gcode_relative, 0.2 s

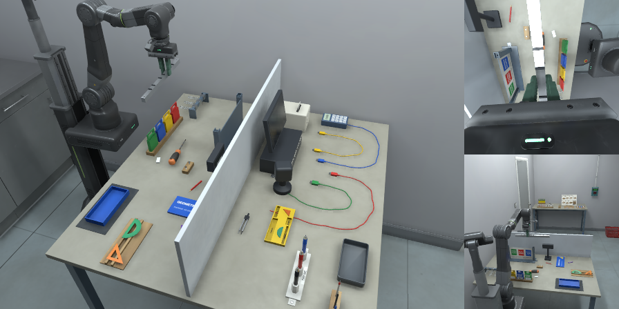R 523 -112 442, 0 0 -100, -100 0 0, 15. Base. Camera 1216 -1382 1162, -24 73 -64, 96 29 -4

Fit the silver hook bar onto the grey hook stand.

G91 G1 X-0.5 Y-0.2 Z0.2 A0.0 B0.0 C0.0 S0.0
M100 (base) 14.0 35.6 -1.4
